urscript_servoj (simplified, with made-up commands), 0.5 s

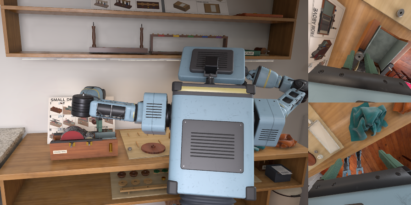R joints 138 49 -85 119 -64 102 -106, 381 -204 280, 0 0 -100, 0 -100 0, 110. L joints 87 106 -65 106 96 -87 123, 311 602 128, 1 0 -100, -85 -53 -1, 30. Torso joints 433. Base. Camera -1116 146 654, 97 9 -24, 10 -99 2
right: servoj([2.4127, 0.8541, -1.4770, 2.0851, -1.1114, 1.7839, -1.8470])
right: rq_move(0)
left: servoj([1.5100, 1.8520, -1.1330, 1.8530, 1.6828, -1.5107, 2.1502])
left: rq_move(185)
set_torso([0.433])
set_base([0.000, 0.000, 0.0000])

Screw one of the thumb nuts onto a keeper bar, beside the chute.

left: servoj([1.5065, 1.8512, -1.1305, 1.8526, 1.6833, -1.5111, 2.1931])
left: rq_move(205)
